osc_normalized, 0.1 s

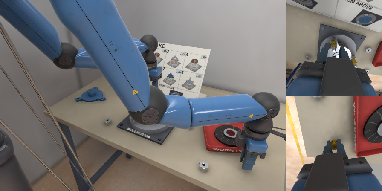R 415 -524 36, 0 0 -100, 88 47 0, 20. L 498 -68 109, 0 -1 -100, 20 -98 1, 38. Base. Camera -140 -574 586, 65 56 -52, 63 -77 -4

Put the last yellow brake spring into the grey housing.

[-0.014, 0.131, 0.058, -0.002, -0.002, 0.038, 1.00, 0.000, 0.002, 0.058, 0.000, 0.000, 0.000, -0.23, 0.000, 0.000, 0.000]
